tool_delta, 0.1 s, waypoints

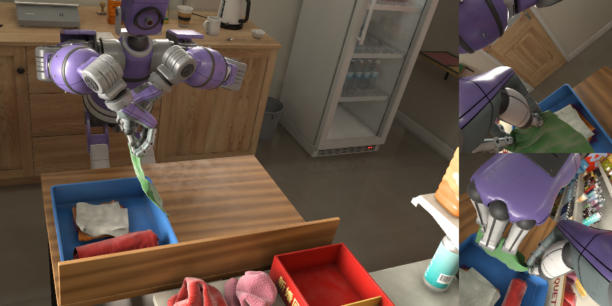R -137 650 1030, -5 99 -11, 92 9 38, 0, tips 14 43 124, 23 54 127, 4 45 124, -12 47 121. L -168 643 1112, -4 99 -13, 92 9 38, 0, tips 12 -37 126, 17 -50 125, 4 -51 127, -13 -47 121. Base. Camera 927, 8 52 85, 99 -16 0

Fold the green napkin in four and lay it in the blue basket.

R501487504500500500500t503519492i498485494m501496498r500500500 L500486504500500500500t506472489i502514495m501509495r500500500 B500499500
